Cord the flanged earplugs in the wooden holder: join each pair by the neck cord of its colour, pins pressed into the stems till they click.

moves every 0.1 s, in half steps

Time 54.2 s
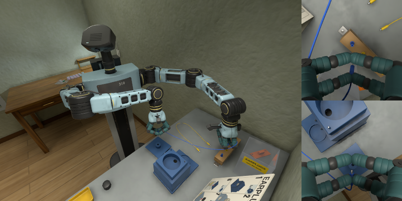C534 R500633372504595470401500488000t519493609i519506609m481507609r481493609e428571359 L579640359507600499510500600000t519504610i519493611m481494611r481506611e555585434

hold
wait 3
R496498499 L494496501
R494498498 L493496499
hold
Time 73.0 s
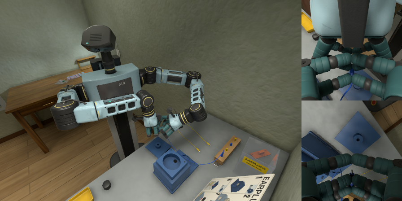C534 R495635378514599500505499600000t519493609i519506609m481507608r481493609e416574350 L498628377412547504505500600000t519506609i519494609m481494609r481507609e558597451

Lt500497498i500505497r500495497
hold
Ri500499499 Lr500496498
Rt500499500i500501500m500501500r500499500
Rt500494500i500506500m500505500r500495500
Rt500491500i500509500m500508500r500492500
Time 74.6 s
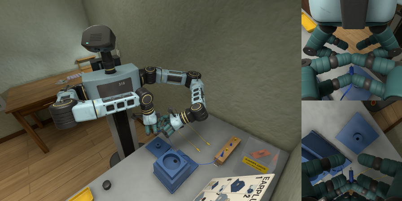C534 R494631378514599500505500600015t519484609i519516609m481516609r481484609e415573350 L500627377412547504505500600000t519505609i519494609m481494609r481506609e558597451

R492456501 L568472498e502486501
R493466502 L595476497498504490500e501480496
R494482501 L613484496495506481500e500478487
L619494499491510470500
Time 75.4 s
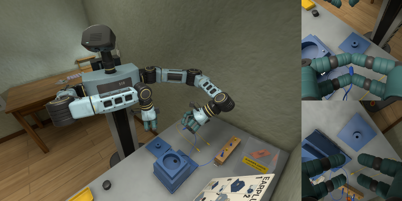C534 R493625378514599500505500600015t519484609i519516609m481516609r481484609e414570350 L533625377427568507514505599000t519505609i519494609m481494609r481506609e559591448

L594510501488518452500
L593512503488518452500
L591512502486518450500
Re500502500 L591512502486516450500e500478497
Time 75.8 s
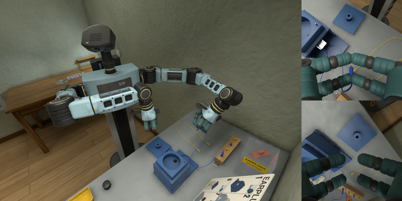C534 R493625378514599500505500600015t519484609i519516609m481516609r481484609e414570350 L549627377447584507525507597000t519505609i519494609m481494609r481506609e558589447

L591510502486516450500
L594510501486516450500
L597510501487516449500
L602512500487516449500
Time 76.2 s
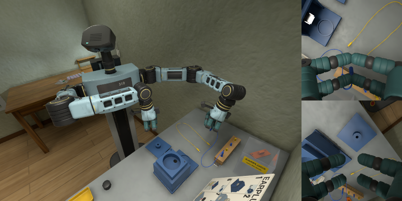C534 R493625378514599500505499600015t519484609i519516609m481516609r481484609e414570350 L565630377471596504535506594000t519505609i519494609m481494609r481506609e558586448

L608510500486516450500
L618512500488516452500
L622516498488516454500
L614524499492512465500
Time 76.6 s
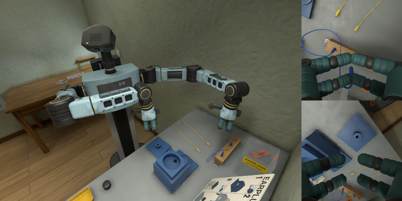C534 R493625378514599500505500600015t519484609i519516609m481516609r481484609e414570350 L584632377496600499544503590000t519505609i519494609m481494609r481506609e559586449

L594532499495508478500
L561540501
L531540500
L510530500499500494500
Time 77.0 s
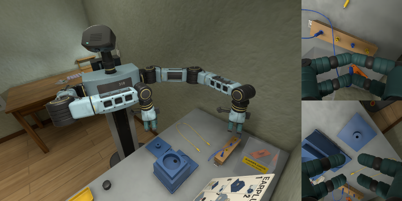C534 R493625378514599500505500600015t519484609i519516609m481516609r481484609e414570350 L597638377504600497547501588000t519505609i519494609m481494609r481506609e558587446

L502516501
Le501496498
hold
hold
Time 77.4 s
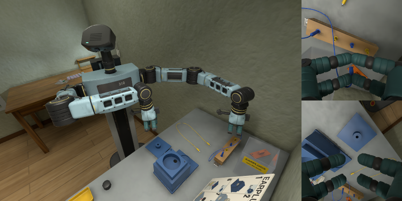C534 R493625378514599500505500600015t519484609i519516609m481516609r481484609e414570350 L597640377506600497547500588000t519505609i519494609m481494609r481506609e558587447

hold
hold
L492522504504500501500
L489548507510500500500
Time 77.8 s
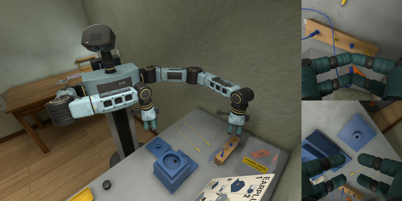C534 R493625378514599500505500600015t519484609i519516609m481516609r481484609e414570350 L597642377506600498547499588000t519505609i519494609m481494609r481506609e558587446

L487568507512500502500
L489572507510500500500
L491564505
L492550504
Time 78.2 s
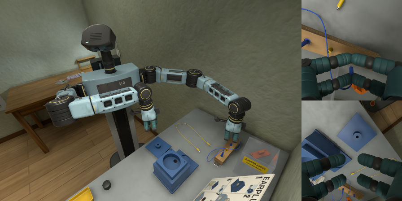C534 R493625378514599500505499600015t519484609i519516609m481516609r481484609e414570350 L596653378505600503547495588000t519505609i519494609m481494609r481506609e558591444

L495532503
L496516502500500500500
hold
hold
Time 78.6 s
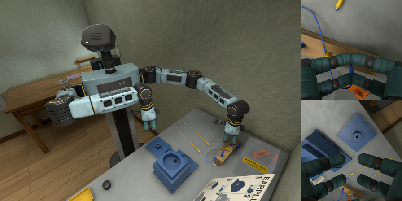C534 R493625378514599500505500600015t519484609i519516609m481516609r481484609e414570350 L595657378505600503547495588000t519505609i519494609m481494609r481506609e557593444

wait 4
L497498503
L497500503
L497502503
L497502503
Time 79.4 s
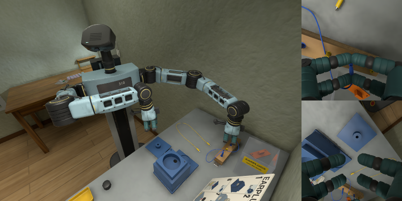C534 R493625378514599500505499600015t519484609i519516609m481516609r481484609e414570350 L595657378505600503547495588000t519505609i519494609m481494609r481506609e557593444

L497504503
L497504500
L497506500
L497506500
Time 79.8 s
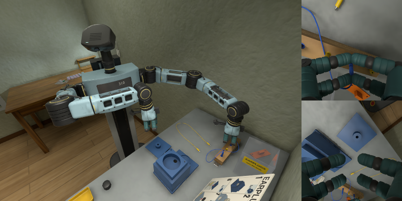C534 R493625378514599500505500600015t519484609i519516609m481516609r481484609e414570350 L595658378505600503547495588000t519505609i519494609m481494609r481506609e557593444

L497508503
L497508503
L497508503m500504498
L497508500
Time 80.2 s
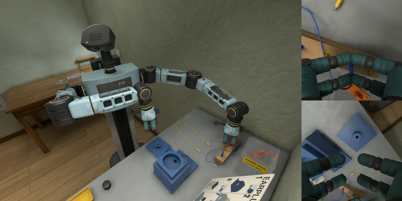C534 R493625378514599500505500600015t519484609i519516609m481516609r481484609e414570350 L595658378505600503547495588000t519505609i519494609m481494608r481506609e557593444

L497510500
hold
L497510503
hold
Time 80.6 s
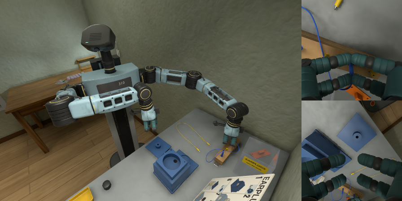C534 R493625378514599500505499600015t519484609i519516609m481516609r481484609e414570350 L595659378505600503547495588000t519505609i519494609m481494608r481506609e557594444

hold
hold
L497506500
hold
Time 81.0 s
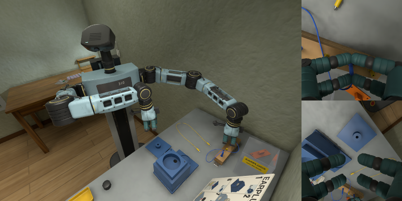C534 R493625378514599500505500600015t519484609i519516609m481516609r481484609e414570350 L595659378506600503547495588000t519505609i519494609m481494608r481507608e557594444

hold
hold
R493496492500496503500 L499504502t500498498i500503497m500503498r500497498
R488494483501490506500 L499502502t500504500i500497499m500497500r500503500
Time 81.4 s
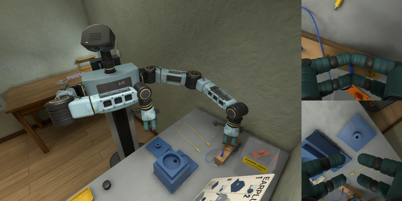C534 R493625378514599500505500600015t519484609i519516609m481516609r481484609e414570350 L595659378506600503547495588000t519506609i519494609m481494608r481507608e557594444

R478492470500482510500 L499500502t500511500i500490500m500490501r500509501
R470490458498474512500 L497494500i500488500m500487501r500512501
R460486445497466516500 L496478502t500510500m500488501r500511501
R453484434498462519500 L493460502i500494500m500494500
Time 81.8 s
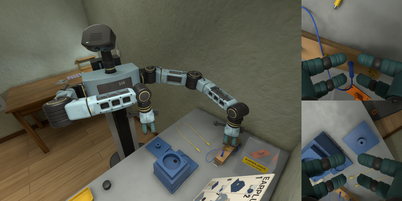C534 R489624371507600501492500600015t519484609i519516609m481516609r481484609e411570349 L596659378505600503547495588016t519516609i519484609m481483609r481516609e557594444

R449482426496458520500 L487442507r500503500
R449482423495456522500 L474428513
R450482421492454522500 L448416523e512468543
R450482421491454521500 L424412534
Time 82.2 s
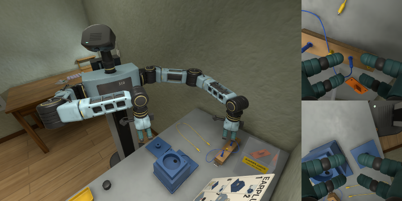C534 R481621359496600499469499595015t519484609i519516609m481516609r481484609e408569347 L592649379506600503547495588022t519519609i519481609m481481609r481519609e559590448

R450482421488454521500 L399418539502500501500
R450480421488454521500 L382430541
R450482421486454520500 L372442538
R452482420486454520500 L367448537
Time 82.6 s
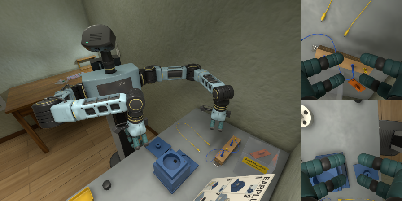C534 R474618346486599491445500584015t519484609i519516609m481516609r481484609e404568347 L575637385506600503547495588022t519519609i519481609m481481609r481519609e560587459

R453482421485454519500 L364452534500506503500
R453480421483454517500 L363452536499514502500
R453480421482454516500 L362454538496524499500
R453480421480454515500 L363454539494532498500
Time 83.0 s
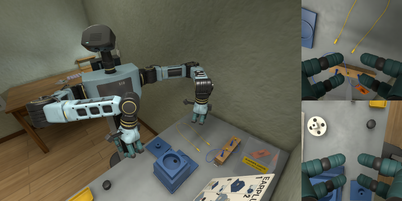C534 R467615333481596480426499567015t519484609i519516609m481516609r481484609e400566346 L554629390507600501552496585022t519519609i519481609m481481609r481519609e559585465

R455482422479454514500 L363454539491538498500
R455480422477454512500 L363454536491542498500
R455480425478454511500 L362458525491546498500e499478482
R455480425478456511500 L359462512490548497500
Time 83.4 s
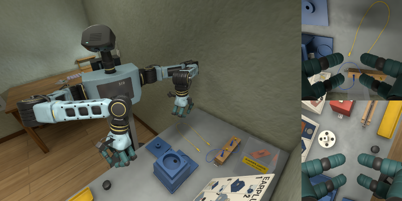C534 R460613320481592464411500546015t519484609i519516609m481516609r481484609e393565345 L533622395509599494569498572022t519519609i519481609m481481609r481519609e559584466

R455482428482464506500 L360468492490550497500
R457486432486474504500 L361472475490550497500
R460488442 L363478459490550497500
R466490452 L364480452490546497500
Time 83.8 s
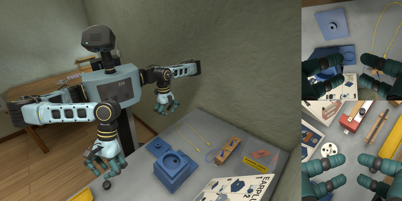C534 R453610309485588455405500531015t519484609i519516609m481516609r481484609e386564345 L511617392509598485586499551022t519519609i519481609m481481609r481519609e559579452

R477492471 L365482448490544497500e461466366
L366482446488540498500e449462372
R494496495 L379484449491530498500e443468382
R497498500 L394486456494522501500e442476400
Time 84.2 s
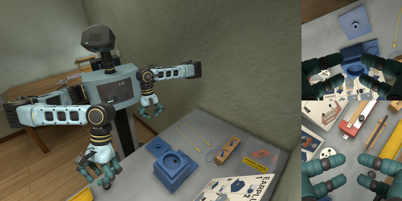C534 R451609305486588454405500530015t519484609i519516609m481516609r481484609e383565345 L491614383508597479595499531022t519519609i519481609m481481609r481519609e552573431

L415488465
L436490474
L459494485
hold
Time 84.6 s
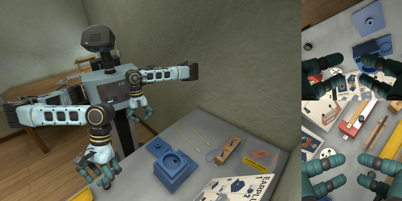C534 R451609304486587454405500530015t519484609i519516609m481516609r481484609e383565345 L479613377507597477596499526022t519519609i519481609m481481609r481519609e544571420

hold
hold
hold
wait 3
R502498504 L502500504
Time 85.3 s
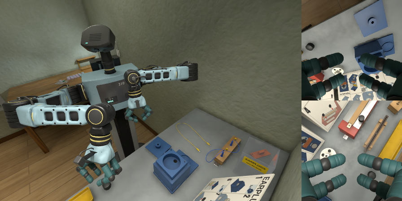C534 R451609304486587454405500530015t519484609i519516609m481516609r481484609e383565345 L478613377506597477597500526022t519519609i519481609m481481609r481519609e544571420

hold
hold
L500500503
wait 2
B500500502
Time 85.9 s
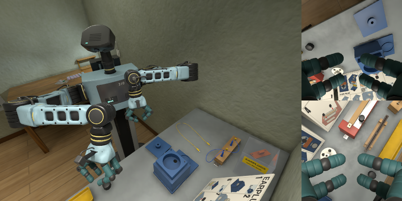C534 R451609305486587454405500530015t519484609i519516609m481516609r481484609e384564345 L478613377506597477597500526022t519519609i519481609m481481609r481519609e544571420

B499499509
B499498520
B498498531
B497497541
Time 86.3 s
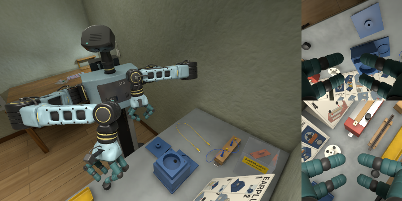C534 R458609306488588453403500525015t519484609i519516609m481516609r481484609e389564343 L482613380508597477595500531022t519519609i519481609m481481609r481519609e545571427

B497496549
B497495557
R499500502 B496494564
B495494570
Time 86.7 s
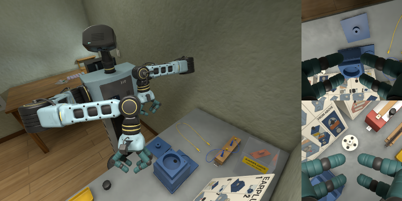C534 R480609313497588452400500508015t519484609i519516609m481516609r481484609e405564338 L490613390511597479588500547022t519519609i519481609m481481609r481519609e545571447

B495494574
B495494577
B495493579
B495493579
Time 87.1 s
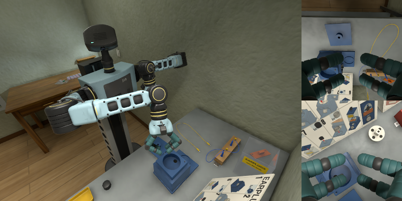C534 R507609330508587452401500484015t519484609i519516609m481516609r481484609e429565336 L499613407516597482575500566022t519519609i519481609m481481609r481519609e539571475

R497498500500498500500 B496493577
B496494573
B496494569
B496495564
